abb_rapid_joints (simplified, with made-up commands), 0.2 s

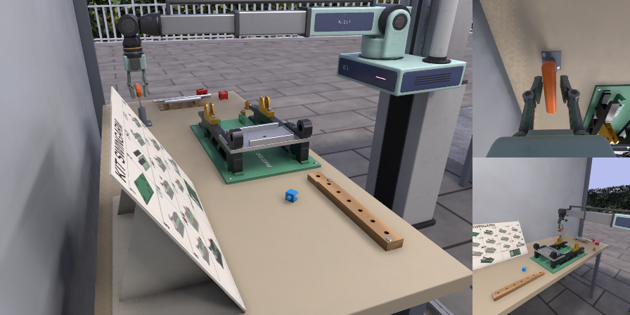R joints 10 91 226 226 1 -91 80, 949 -155 921, 0 1 -100, -100 0 0, 33. Torso joints 642. Base. Camera 1015 1127 1237, -28 -86 -43, -95 33 -3
MoveAbsJ [9.9,91.0,226.2,226.2,0.6,-91.0,80.1], v10, fine, tool0;
g_MoveTo 32.9;
Set_torso [641.5];
Set_base [0.0,0.0,0.0];

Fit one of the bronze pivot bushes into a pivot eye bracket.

MoveAbsJ [9.9,91.9,226.2,226.2,0.6,-91.9,80.1], v50, fine, tool0;
Set_base [0.0,0.1,0.0];
